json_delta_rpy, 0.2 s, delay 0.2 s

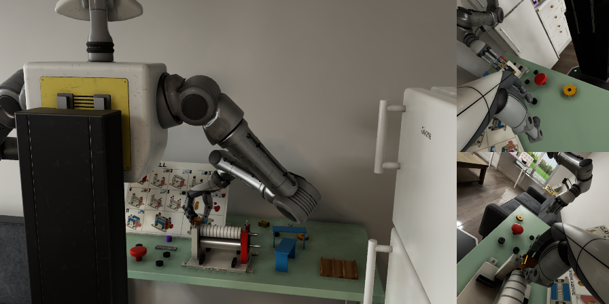R 435 -146 146, 0 8 -100, 4 100 8, 22, tips 15 31 134, 25 68 136, 7 70 135, -11 64 132. L 466 198 134, 0 1 -100, 35 94 1, 19, tips 16 -26 122, 17 -76 123, 7 -47 80, -11 -43 71. Base. Camera -1015 -509 707, 96 17 -21, 18 -98 1

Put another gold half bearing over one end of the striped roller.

{"right": {"position": {"x": -0.1, "y": 0.4, "z": -3.5}, "grip": 0.07}, "left": {"grip": 0.18}}
